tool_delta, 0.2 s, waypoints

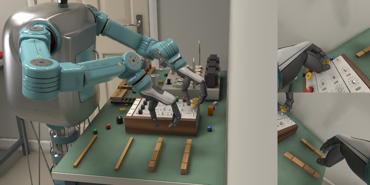R 51 513 1056, 0 100 0, 97 0 -23, 30, tips 15 24 124, 24 69 126, 6 69 125. L 176 538 1274, -6 97 -25, -98 0 22, 17, tips 15 -29 124, 24 -61 126, 7 -61 126. Base. Camera 643, -2 36 93, 100 6 0

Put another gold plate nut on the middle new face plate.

R500500500500500500501t500500500i500501500m500500500 L499500502500500500486t501485495i498509497m500506498 B500499500
